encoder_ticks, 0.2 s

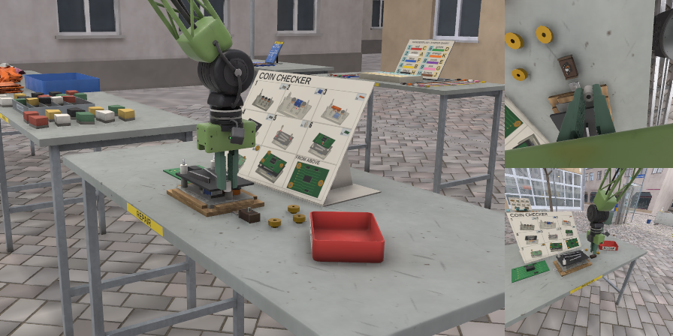R joints 3 38 106 0 36 -94, 833 -45 911, 1 0 -100, -100 -1 -1, 15. Torso joints 603. Base. Camera 264 -1069 1245, 51 83 -24, 85 -52 0
2085,2483,3248,2047,2457,978,15,603,0,0,2048

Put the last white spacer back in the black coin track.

2060,2476,3211,2048,2502,1002,8,603,0,0,2048
